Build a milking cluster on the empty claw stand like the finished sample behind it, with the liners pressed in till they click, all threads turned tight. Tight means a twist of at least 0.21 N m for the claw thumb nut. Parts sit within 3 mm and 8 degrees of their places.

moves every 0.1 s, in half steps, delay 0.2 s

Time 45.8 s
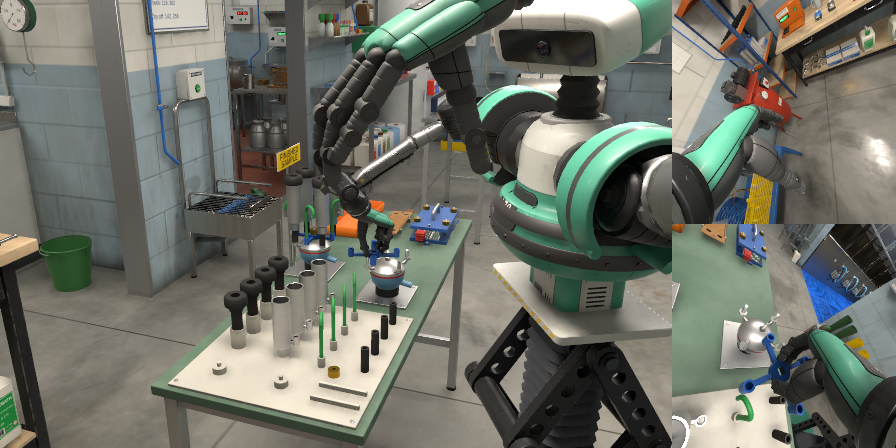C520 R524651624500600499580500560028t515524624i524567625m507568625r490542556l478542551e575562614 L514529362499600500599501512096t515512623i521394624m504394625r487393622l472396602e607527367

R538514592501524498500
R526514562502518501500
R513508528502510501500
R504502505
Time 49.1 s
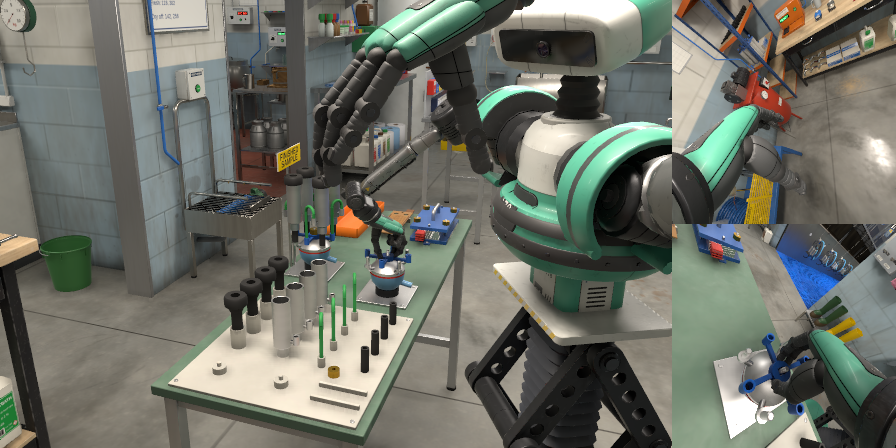C520 R534665647501600502592498539028t515525624i524567625m507568625r490542556l478542551e571565614 L514529362499600500599501512096t515512623i521394624m504394625r487393622l472396602e607527367

Rt502518496i499491498m499491497
Rt499500500i500499500m500499500
R500498500t500499500i500501500m500501500
Rt500499500i500502500m500501500
Rt500499500i500502500m500502500
Rt500498500i500502500m500502500
Rt500495500i500506500m500506500r500498502l500499501
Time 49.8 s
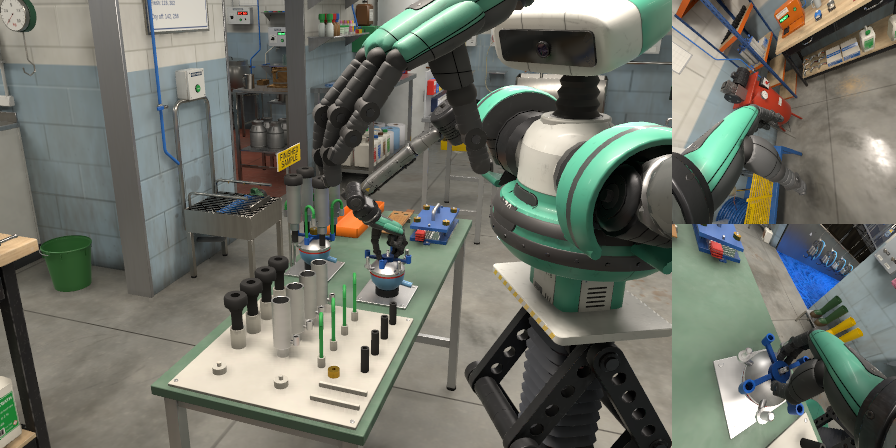C520 R534665647501600502592498539034t515522624i524570625m507571626r490542556l478542551e571565614 L514529362499600500599501512096t515512623i521394624m504394625r487393622l472396602e607527367

Rt500496500r500498506l501497503
Rt500498500i500503500m500502500l501498505
Rl500499503
Rr500500502l500500502
R500496500r500500502l500500502
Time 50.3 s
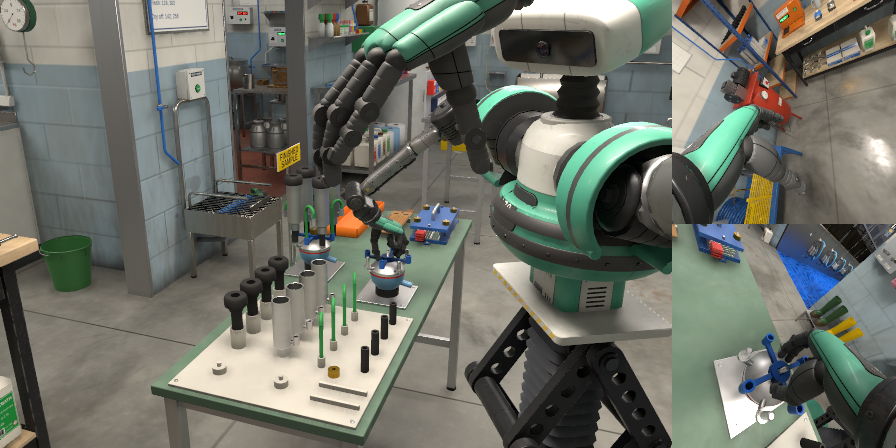C520 R534665647501600502592498539043t515518624i524575626m507576626r490540561l479539555e571565614 L514529362499600500599501512096t515512623i521394624m504394625r487393622l472396602e607527367

R500486500r500500502
R500472500r500500502l501500502
R497458491500498500500r500500502
R493444474500496500500l500500502
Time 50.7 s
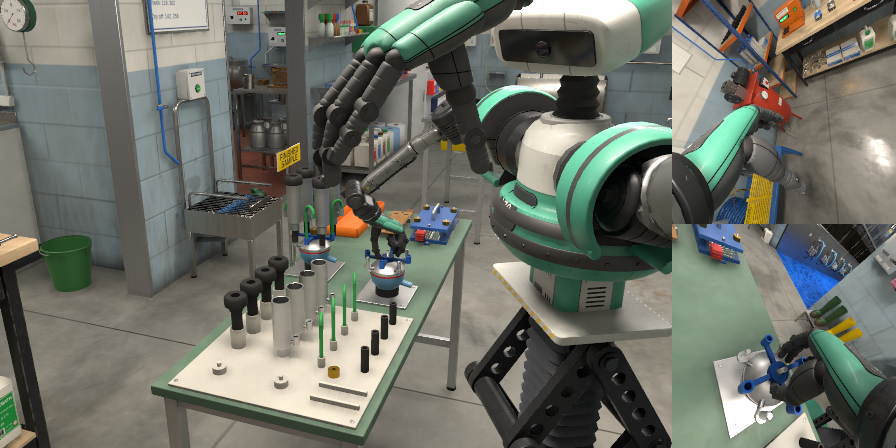C520 R534663647501600502592498539043t515518624i524575626m507575626r490540564l478539558e572564614 L514529362499600500599501512096t515512623i521394624m504394625r487393622l472396602e607527367

R485452445499492502500l500500501
R476478413499490502500
R467504388500490500500
R464518379500490500500
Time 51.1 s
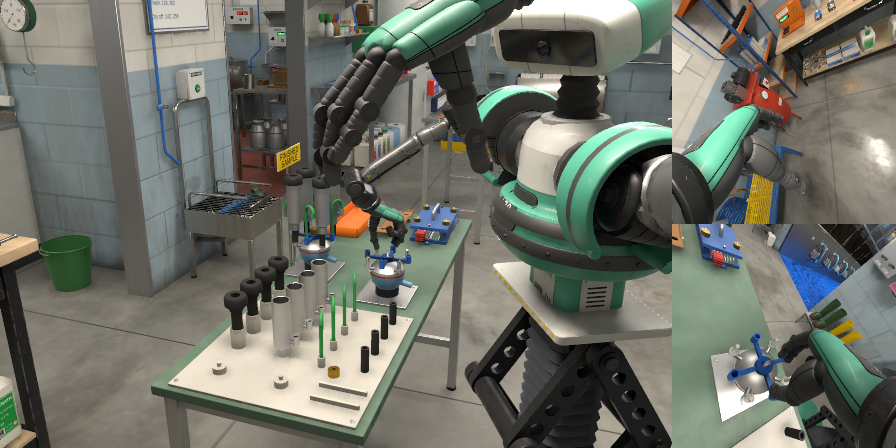C520 R532654639500600502590499543043t515518624i524575626m507575626r490540566l478539559e578561615 L514529362499600500599501512096t515512623i521394624m504394625r487393622l472396602e607527367

R464524379498490499500
R466524380497492501500
R466526380497494501500
R467526381497494501500
